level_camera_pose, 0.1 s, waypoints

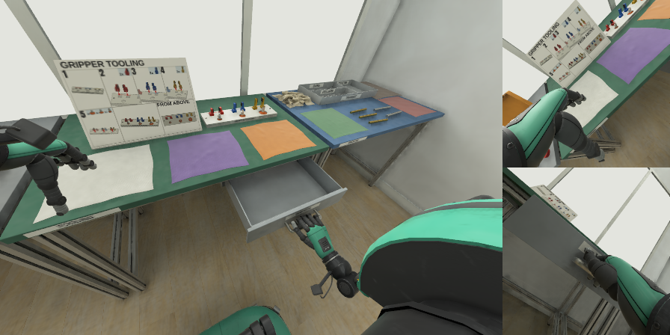R 224 602 306, -34 60 72, -29 -80 53, 0, tips 56 99 78, 23 64 96, 5 57 95, -12 64 96, -31 61 69. L -340 291 224, 0 100 0, 24 0 -97, 96, tips 15 12 123, 21 -105 124, 4 -106 125, -12 -107 121, -27 -101 104. Base. Head -26 35. Camera 1262, 5 69 72, 100 -7 0
R556650326466560572471420553000t500500500i500500500m500500500r500500500l500500500 L415573306500600500524500403096t500500500i500500500m500500500r500500500l500500500 B500500500 E500500

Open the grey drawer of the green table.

R556651326465560572472420553000m500500499r499500500l500498500 L415573306499600500524500403096i499500500l500498499 B500500501
